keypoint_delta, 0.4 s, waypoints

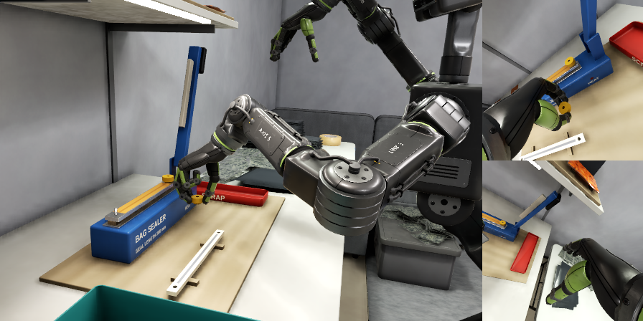R 139 -23 1041, 0 100 0, -87 0 49, 96, tips 15 -12 123, 21 106 124, 4 106 125, -13 107 122, -28 104 102. L -84 293 797, -1 100 0, 98 1 -20, 19, tips 15 -30 124, 24 -65 125, 6 -63 125, -10 -43 56, -22 -42 51. Base. Camera 385, 1 25 97, 100 -4 0

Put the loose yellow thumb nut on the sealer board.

R500500500 L508564511488499502517500500t501486495i499507498m500507497r500500500l501501501 B500500500
